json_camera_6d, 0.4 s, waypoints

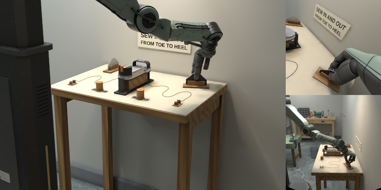R 245 -91 1885, -14 92 36, 11 -35 93, 4, tips 20 44 149, 31 66 150, 8 69 150, -13 49 80. Base. Camera 1380, 1 -95 -33
{"arm": {"position": [0.245, -0.091, 1.885], "rotation": [-0.984, -0.172, 0.050, 0.108, -0.349, 0.931], "gripper": 0.004, "thumb": [0.020, 0.044, 0.149], "index": [0.031, 0.066, 0.150], "middle": [0.008, 0.069, 0.150], "ring": [-0.013, 0.049, 0.080]}, "base": [0.000, 0.000, 0.000]}

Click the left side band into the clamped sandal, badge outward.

{"arm": {"position": [0.245, -0.091, 1.885], "rotation": [-0.984, -0.173, 0.050, 0.108, -0.349, 0.931], "gripper": 0.000, "thumb": [0.019, 0.045, 0.149], "index": [0.030, 0.062, 0.150], "middle": [0.008, 0.064, 0.150], "ring": [-0.013, 0.049, 0.079]}, "base": [0.000, 0.000, 0.000]}
